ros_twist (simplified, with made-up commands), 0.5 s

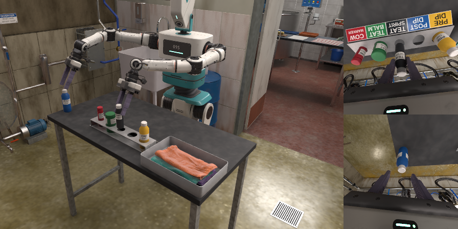R 642 -485 175, 47 -17 -87, 35 94 0, 72. L 677 -2 149, 49 -5 -87, 10 99 0, 38. Base. Camera 1620 909 791, -76 -48 -45, -55 84 3

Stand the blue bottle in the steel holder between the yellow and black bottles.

right_twist: {linear: {x: 0.008, y: 0.001, z: -0.089}, angular: {x: 0.00, y: 0.00, z: 0.00}}
right_gripper: {position: 0.072}
left_twist: {linear: {x: -0.008, y: 0.002, z: -0.020}, angular: {x: 0.00, y: 0.00, z: 0.00}}
left_gripper: {position: 0.030}
cmd_vel: {linear: {x: 0.000, y: 0.000}, angular: {z: 0.000}}
